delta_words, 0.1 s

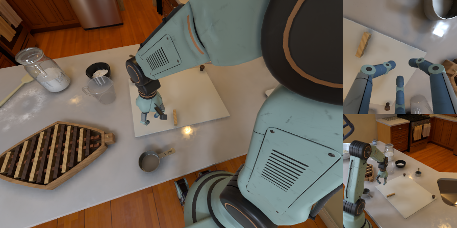R -86 497 291, -6 100 0, -99 -6 -12, 37, tips 0 -19 147, 25 15 147, -26 15 147. Base. Camera 596, 0 86 52, 100 0 0

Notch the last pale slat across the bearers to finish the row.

R right 57 down 4 away 21 tipaway 1 cw 2 tipright 3 open 1t500499500i500500500m500501500 B500500500
